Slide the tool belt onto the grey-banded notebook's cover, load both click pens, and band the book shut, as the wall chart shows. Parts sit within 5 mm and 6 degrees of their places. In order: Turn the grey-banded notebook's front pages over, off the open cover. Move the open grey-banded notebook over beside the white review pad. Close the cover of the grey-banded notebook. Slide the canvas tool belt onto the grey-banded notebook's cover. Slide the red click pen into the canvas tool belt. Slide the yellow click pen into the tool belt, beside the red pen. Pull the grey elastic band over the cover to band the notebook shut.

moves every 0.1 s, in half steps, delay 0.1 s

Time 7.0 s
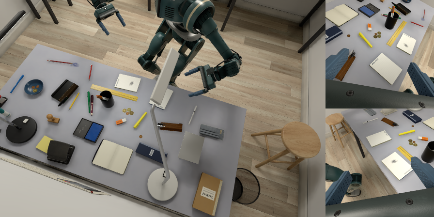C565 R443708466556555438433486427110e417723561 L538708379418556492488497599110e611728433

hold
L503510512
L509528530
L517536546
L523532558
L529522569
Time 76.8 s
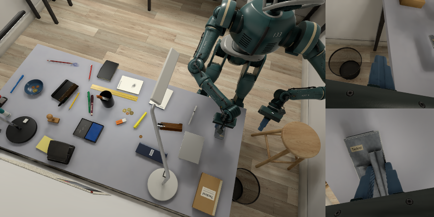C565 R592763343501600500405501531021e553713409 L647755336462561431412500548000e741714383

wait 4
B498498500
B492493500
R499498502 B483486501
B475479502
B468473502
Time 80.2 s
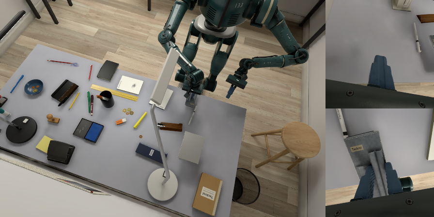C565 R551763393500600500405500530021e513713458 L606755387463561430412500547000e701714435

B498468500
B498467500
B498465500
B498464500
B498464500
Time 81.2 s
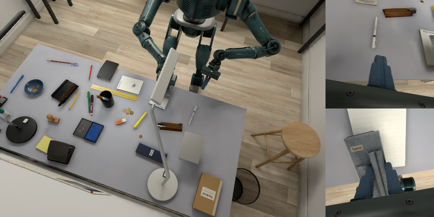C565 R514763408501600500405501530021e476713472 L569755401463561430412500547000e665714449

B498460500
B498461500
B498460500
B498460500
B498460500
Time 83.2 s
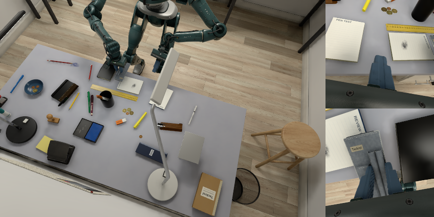C565 R440763436501600500405501530021e402713501 L496755429463561430412500547000e590714477

B498479500
B499480500
B500482500
B499485499
B499487499
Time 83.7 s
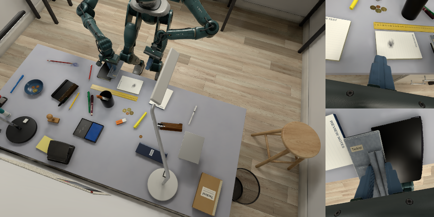C565 R430763440501600500405501530021e391713505 L485755434463561430412501547000e580714482

B499489500
B500490501
B500492500
B500495500
B500498500
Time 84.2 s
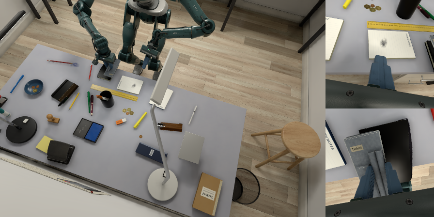C565 R425763442501600500405501530021e386713507 L480755436463561430412501547000e574714484

hold
hold
hold
R465502511 L472500505497516503500
R429502519 L444498509495532507500
R414504522 L433496510494536508500
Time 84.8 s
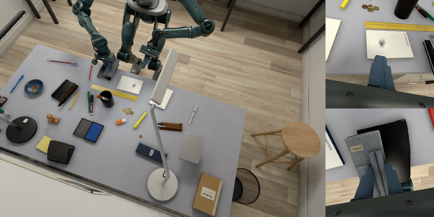C565 R422763443500600500405500530021e383714509 L478755436459560432414500552000e573714484

R416504523 L434498511494536508500
R421504523 L436498512494538508500
R425504522500502500500 L436496512494536508500
R431506518 L437498514494536508500
R444508515501502503500 L437498514494538508500
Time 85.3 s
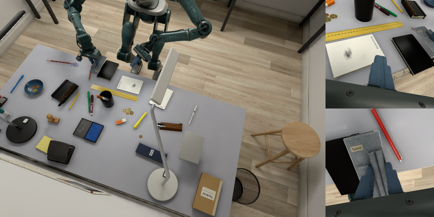C565 R399764449501600500405501531021e368714519 L459754439433553447437498578000e568715480

R470520509501502503500 L438498513494538508500
R495530502 L440500513494536508500
R503520499 L439500515495536507500
R501506498 L444498513495534507500
L468498508496520505500
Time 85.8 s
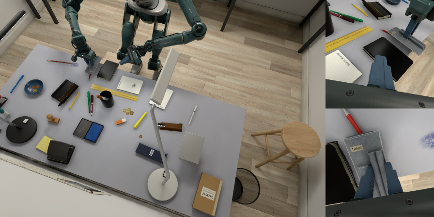C565 R392769451500600500405500532021e366716522 L442754442415545472468499595000e558709472

L490500502
L500500500500502500500
hold
hold
hold
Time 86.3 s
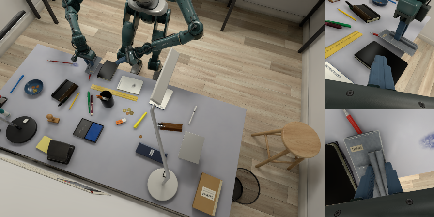C565 R392769451500600500405500532021e366716522 L437753443412542479477500597000e554705468

hold
L501500503
hold
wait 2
R507500499 L495526491502504496500
R513500499498500499500 L490552483501508492500
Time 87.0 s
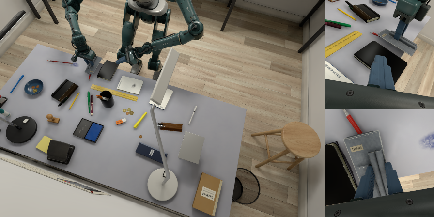C565 R392769451500600500405500532021e366716522 L437753443412542479477500597000e555705468

R514500497 L488560477500508489500
R514500497499502497500 L490558478502508490500
R517500496497502497500 L490548483501508494500
R517502496 L490540487500504496500
R514506497 L493532497502502496500
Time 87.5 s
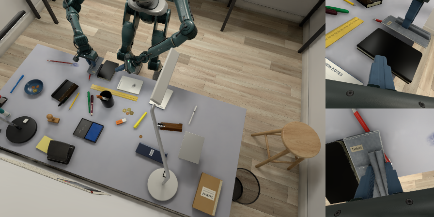C565 R396769450501600498406502533021e367716522 L434768438414549487485500599000e541700463

R510510498 L495526502
R507512499 L495514502
R508512497
R511508496
R514504497 L497500501
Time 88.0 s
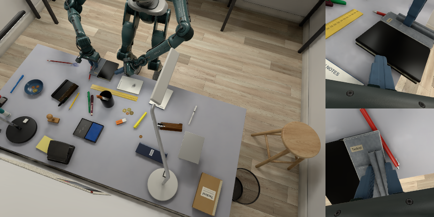C565 R399771449502600498405502533021e368718521 L433774438414550488486500599000e538703463

R517504496 L496500500
R520504493 L493500501
R525504491
R532504492 L489498506
R539504491
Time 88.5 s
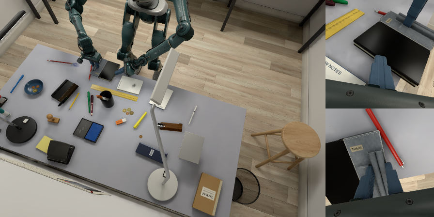C565 R401771448500600498406501533022e370717519 L434774437415551487485500599000e538702463

R541506489
R539506491
hold
hold
R520508498
